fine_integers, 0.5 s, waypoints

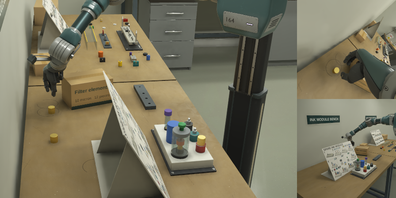R 502 -539 94, 0 0 -100, -41 -91 0, 31, tips 15 24 124, 23 70 125, 6 70 125, -10 40 66, -21 39 59. Base. Camera 1503 671 803, -72 -54 -43, -61 79 5
50232,-53949,9420,-30704,6515,29,3122,1489,2369,12391,2350,6979,12501,598,7002,12540,-964,4041,6597,-2111,3944,5910,0,0,0

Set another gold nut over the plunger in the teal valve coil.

50546,-53917,4040,-30709,6510,-45,3157,1427,2342,12392,2351,6990,12511,596,7007,12536,-966,4042,6552,-2168,3950,5908,-3,-13,0
